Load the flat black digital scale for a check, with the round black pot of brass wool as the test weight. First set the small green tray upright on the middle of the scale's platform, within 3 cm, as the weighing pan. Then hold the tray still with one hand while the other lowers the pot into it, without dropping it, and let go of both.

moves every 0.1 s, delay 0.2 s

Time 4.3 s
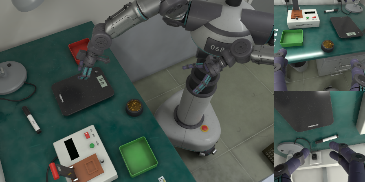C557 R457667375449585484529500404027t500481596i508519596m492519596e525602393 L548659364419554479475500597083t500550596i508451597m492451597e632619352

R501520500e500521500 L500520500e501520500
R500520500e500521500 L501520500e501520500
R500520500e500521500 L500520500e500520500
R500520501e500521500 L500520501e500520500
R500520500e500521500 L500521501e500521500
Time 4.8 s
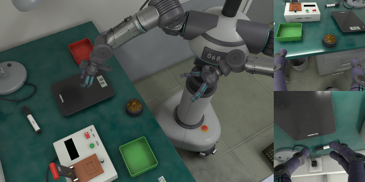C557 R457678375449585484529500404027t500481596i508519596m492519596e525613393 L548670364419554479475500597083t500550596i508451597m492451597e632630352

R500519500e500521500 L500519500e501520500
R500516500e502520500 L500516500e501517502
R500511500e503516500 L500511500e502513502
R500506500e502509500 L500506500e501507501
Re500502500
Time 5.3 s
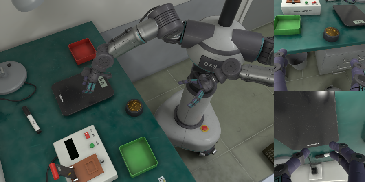C557 R457688375449585484529500404027t500481596i508519596m492519596e526624393 L548680364419554479475500597083t500550596i508451597m492451597e632641352

hold
hold
hold
hold
R489502499
R476503498
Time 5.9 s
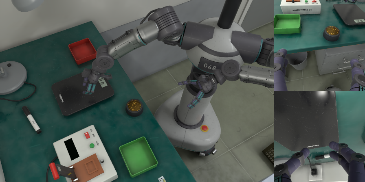C557 R457689375449585484529500404027t500481596i508519596m492519596e526626393 L548681364419554479475500597083t500550596i508451597m492451597e632643352

R463505496
R455507494
R448508493500499500500
R446508493
R453512494
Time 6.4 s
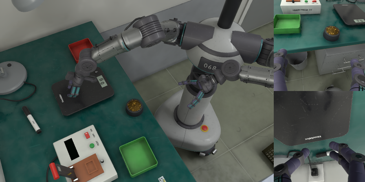C557 R439692373450585484529500404027t500481596i508519596m492519596e514633392 L548681364419554479475500597083t500550596i508451597m492451597e632643352

R463517496
R479522497
R491524498
R498521498
R501516500
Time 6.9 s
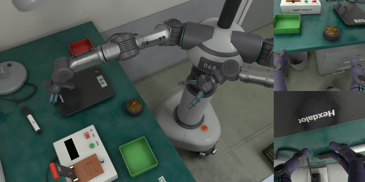C557 R420701371450585484530500405027t500481596i508519596m492519596e494655395 L548681364419554479475500597083t500550596i508451597m492451597e632643352

R504508502500499500500
R509502504
R513500506
R516500509e513480494
R521501512t500499500
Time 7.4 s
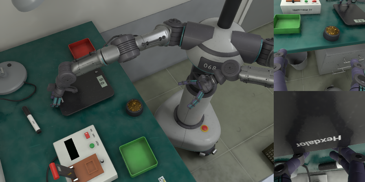C557 R422707372450585484531500405027t500481596i508519596m492519596e495656394 L548681364419554479475500597083t500550596i508451597m492451597e632643352

R525501514
R526501514
R526501514t500498500
R525501513t500498501i500500501
R524502513
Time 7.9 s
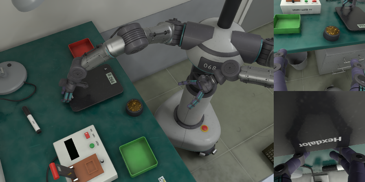C557 R433706378449585484531500405027t500481596i508520596m492519596e501643394 L548681364419554479475500597083t500550596i508451597m492451597e632643352

R522501511t500498500i500499500
R519501510t500497500
R517502509
R515502509i500498500
R513501508
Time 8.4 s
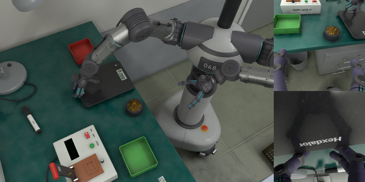C557 R443706383449585484531500405028t500480596i508520597m492519596e505633399 L548681364419554479475500597083t500550596i508451597m492451597e632643352

R511501506
hold
Ri500498499
hold
hold
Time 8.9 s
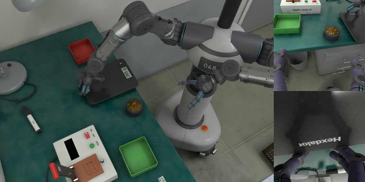C557 R447706385450585484531500405029t500480596i508520597m492519596e506630403 L548681364419554479475500597083t500550596i508451597m492451597e632643352

R498491500
R495479497t500499501
R499466491499499499500
R508462484499499496500t500501500i500501500
R523473472499497491500e530498481
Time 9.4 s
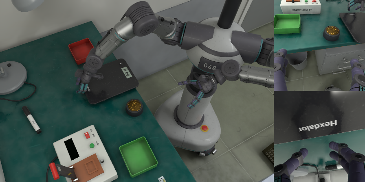C557 R446701384450585484531500405029t500478596i508518596m492519596e508629401 L548681364419554479475500597083t500550596i508451597m492451597e632643352

R536489460498496487500t500501499e527503480
R542497454497495486500e523504483
R543499454497495486500t500501500e520504486
R543499455497495485500e517505488
R544499455497495485500e514507489
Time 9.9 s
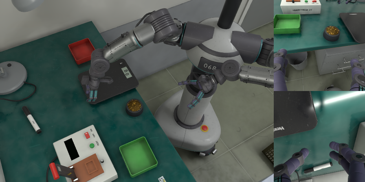C557 R463691366469592478536490407028t500480596i508519596m492519596e523628392 L548681364419554479475500597083t500550596i508451597m492451597e632643352

R543499456497495486500e511507490
R542499459497495486500e508508491
R538499463497496487500
R533499467498496489500
R528499473498497491500
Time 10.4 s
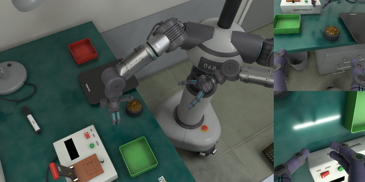C557 R486691342496596472540475412028t500480596i508519596m492519596e530632386 L548681364419554479475500597083t500550596i508451597m492451597e632643352

R524499478498497492500
R518499483499498494500
R512500488499499496500
R507500493499499497500
hold
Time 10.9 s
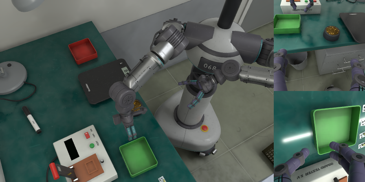C557 R499691330512595470540468414028t500480596i508519596m492519596e531636383 L548681364419554479475500597083t500550596i508451597m492451597e632643352

R500500500500500500500
hold
R500501501
R499507501500499499500
R500515500501499497500
R500520500501499497500
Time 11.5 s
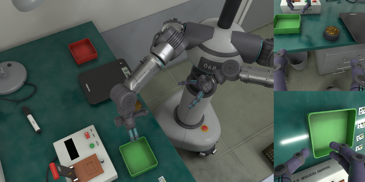C557 R501692329514594469540466415028t500480596i508519596m492519596e530637382 L548681364419554479475500597083t500550596i508451597m492451597e632643352

R500521500501499498500
R500520500e498510494
R500518500e500509494
R500515500
R500511500
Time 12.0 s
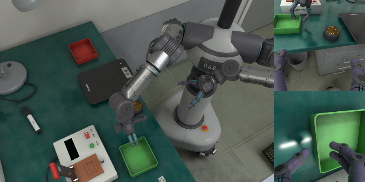C557 R501702329518594471540466415028t500480596i508519596m492519596e528641380 L548681364419554479475500597083t500550596i508451597m492451597e632643352

R500505501
hold
R500500500
hold
Rt500502500i500499501m500499501
Rt500505500i500496501m500496501
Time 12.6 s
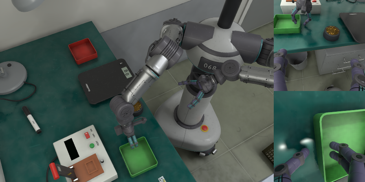C557 R500706329518594471540466415028t500480596i508519596m492519596e527643379 L548681364419554479475500597083t500550596i508451597m492451597e632643352

Rt500505500m500495500
Rt500505500i500494500m500494500
Rt500505500i500494500m500494500
Rt500505500i500494500m500494500
Rt500505500i500494500m500494500
Rt500505500i500494500m500494500
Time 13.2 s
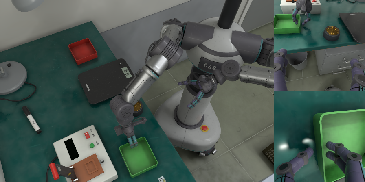C557 R500706329518594471540466415015t500487596i508514597m492513597e527643379 L548681364419554479475500597083t500550596i508451597m492451597e632643352

Rt500505500i500494500m500494500
Rt500505500i500494500m500494500
R500497500t500505500i500494500
R500488500t500510495i500492496m500492496
R500476502t500519487i500485490m500485490
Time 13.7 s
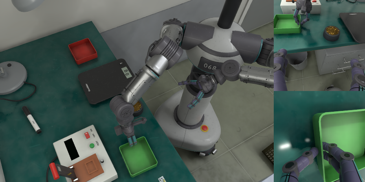C557 R500706329518594471540466415001t500493596i508506598m492506598e527643379 L548681364419554479475500597083t500550596i508451597m492451597e632643352

R497465508t500524480i500480485m500479485
R494460516500502500500t500522482i500480486m500479486
R489468530500503500500t500521484i500478486m500478486
R485481543500503500500t500520485e503475521
R482492549500504500500t500520486e500478522
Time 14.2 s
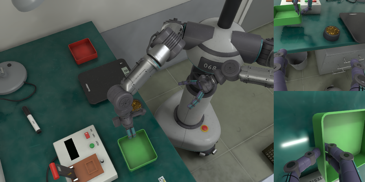C557 R499692332517594471539466414000t500497594i508505597m492505597e528636383 L548681364419554479475500597083t500550596i508451597m492451597e632643352

R481498551500504500500e495481522
R481500551500504500500e492483523
R481501551500504500500e490485523 L499500501
R481501551500504500500e488488523 L490502501500501500500
R481501551500504500500e487490523 L479504501
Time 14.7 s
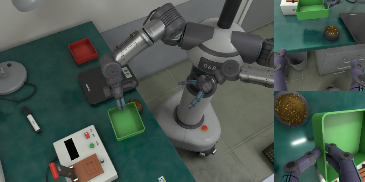C557 R489688360515594469532466412000t500497594i508505597m492505597e526623398 L548681364419554479475500597083t500550596i508451597m492451597e632643352

R481501551500504500500e486492523 L468507501499502500500
R481501551500504500500e485494523 L459509502499502500500
R482501550500504500500e485496522 L454510502500503500500
R482501548501504500500e487500513 L452511502500503500500
R484501543501504500500e488504504 L455510502500502500500
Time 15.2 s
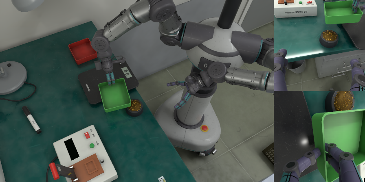C557 R479688385513594468526465410000t500497594i508505597m492505597e520619408 L535684364418554481477500597083t500550596i508451597m492451597e619645352

R486500537500503500500e488505503 L458509502500502500500
R489500530500502500500e489504503 L464507502500502501500
R492500523500502500500e491504501 L470506501
R496500513 L477505500500501500500
L483504501
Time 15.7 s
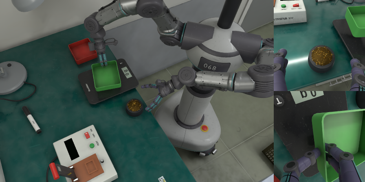C557 R470689408511594467520466408000t500497594i508505597m492505597e512620413 L510689366417554485482500598083t500550596i508451597m492451597e596651359

R500499500t500520487m500477485 L491501501
L497500500
hold
hold
R500509500 L500507500
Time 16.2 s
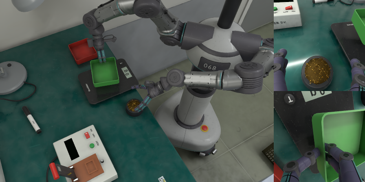C557 R470689410511594467519466408000t500496595i508505597m492504597e512621413 L504691366417554486483500599083t500550596i508451597m492451597e592652362

R500519500 L500515500
R500523500 L500520500
R501522500 L501522500
R501519500 L501521500
R500514500e493506498 L500518500
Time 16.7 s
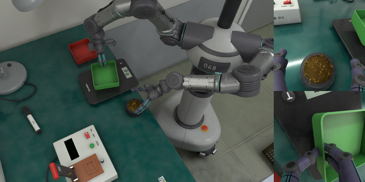C557 R470695410511594467519466408000t500496595i508505597m492504597e509622413 L504696366417554486483500599083t500550596i508451597m492451597e591656361

R500507500 L500514500
L501511500
hold
L500501500
hold
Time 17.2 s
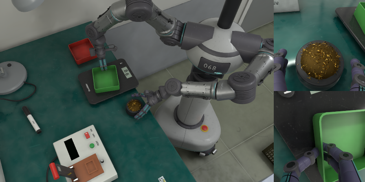C557 R470702409511594467519466408000t500496595i508504597m492504597e506625413 L504705366417554486483500599083t500550596i508451597m492451597e590663360

hold
Rt500517490i500484491m500483490 Lt500498500i500502500m500502500
Rt500506497i500494497m500494497 Lt500495500i500505500m500505500
Rt500499500i500501500m500501500 Lt500495500i500505500m500505500
Lt500495500i500504500m500504500
Lt500496500i500504500m500504500
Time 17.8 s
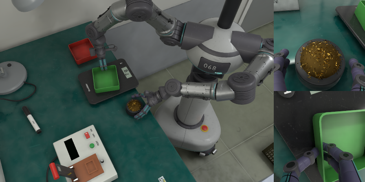C557 R470701409511594467519466408000t500495596i508505597m492505597e506625413 L504706366417554486483500599081t500547596i508454597m492454597e590664360

Rt500499500i500500499m500500499 Lt500497500i500504500m500504500
Rt500497499i500502499m500502499 Lt500497500i500504500m500504500
Rt500493499i500507499m500508499 Lt500497500i500504500m500504500
Rt500489500i500510500m500510500 Li500504500m500504500
Rt500489500i500511500m500511500 Lt500497500i500504500m500504500
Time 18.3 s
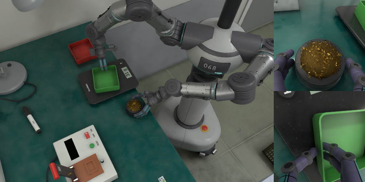C557 R470701409511594467519466408006t500491595i508508596m492508596e506625413 L504706366417554486483500599068t500540596i508461597m492461597e590664360

Rt500493501 Lt500497500i500504500m500504500
Lt500499500i500504500m500499500
Lt500502500i500504500m500499500
Lt500499500i500500499m500501500
Lt500487500i500509500m500510500
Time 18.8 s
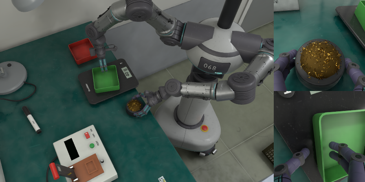C557 R470701409511594467519466408027t500480596i508519596m492519596e506625413 L504706366417554486483500599064t500539596i508465597m492463597e590664360

Lt500475498i500517499m500519499
R500498500 L500498500t500468495i500524497m500525498
R500489500 L500490500
R500479501501501500500 L501480500t500468494i500525496m500526497
R498475501502507499500 L502471498499501500500
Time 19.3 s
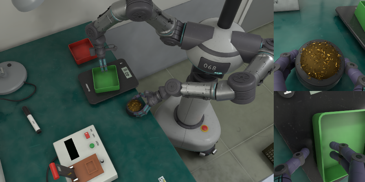C557 R470701409511594467519466408028t500480596i508519596m492519596e506625413 L504705366417554486483500599059t500537596i508467597m492465597e590663360

R495477502503515498500 L504467494
R492487504505523498500 L508471486500502500500
R490497506507529497500e501508482 L513478478500503500500e517483494
R490502507508532496500e498511479 L516486472500503500500e519488492
R491503508508533497500e498511481 L517491471500503500500e518489493
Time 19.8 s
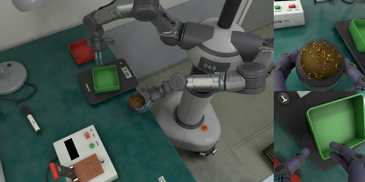C557 R467691411505596471494471404028t500480596i508519596m492519596e511622410 L506691361417554487485501599059t500537596i508467597m492465597e593651361

R492502509508533497500 L516494474500503500500e516494493
R494502509508533496500 L514495477500503501500e515503490
R496503509508533496500 L510496482
R497503510508533497500 L508497487500501500500
R498502510508531497500 L505499494
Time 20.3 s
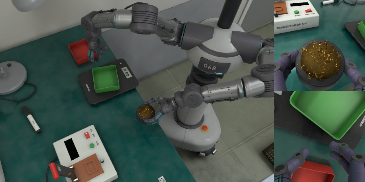C557 R463693415498599485438487423028t500480596i508519596m492519596e510629400 L514687348416554492490500600059t500537596i508467597m492465597e603648356

R499503509507529497500 L502500498
R501511508506525497500e494515489
R501519506504519498500e493517490
R501524503502510499500
R501525502501504500500 L500499501
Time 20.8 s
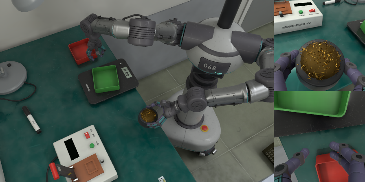C557 R462696420500600499407499464028t500480596i508519596m492519596e508636394 L516687345416554492491501600059t500537596i508467597m492465597e606650354

R501521501
R500516500
R500508499
R500502500
hold
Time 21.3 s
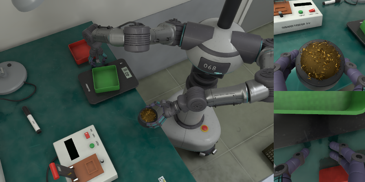C557 R462707421500600500405500470028t500480596i508519596m492519596e504641392 L516687345416554492491501600059t500537596i508467597m492465597e606650354

hold
R503500496
R505500491
R507499488
R507499487
R508500486
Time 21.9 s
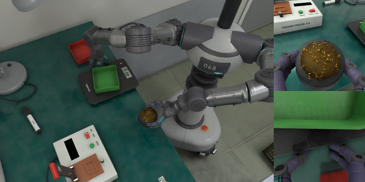C557 R464708418500600500405500470028t500480596i508519596m492519596e506641391 L516687345416554492491501600059t500537596i508467597m492465597e605650354

R508501485t500499500
R508501484t500498500i500499500e511503490
R508501483e512503489
R509501484e512502491
R509501485t500497501
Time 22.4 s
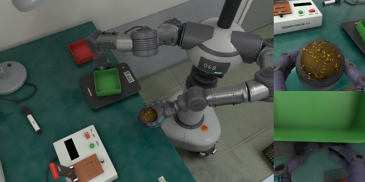C557 R467707412500600500405500470027t500481595i508520597m492519596e511641388 L516687345416554492491501600059t500537596i508467597m492465597e605650354

R509500484
R509500483t500496501i500498500
R509501484
R509501485
R509501485
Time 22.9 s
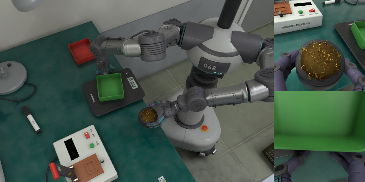C557 R471707404500600500405500470028t500480596i508520597m492519596e517642384 L516687345416554492491501600059t500537596i508467597m492465597e605650354

R509501484i500498500
R509501484
R508501485i500497500
R508501485t500498501
R509500484
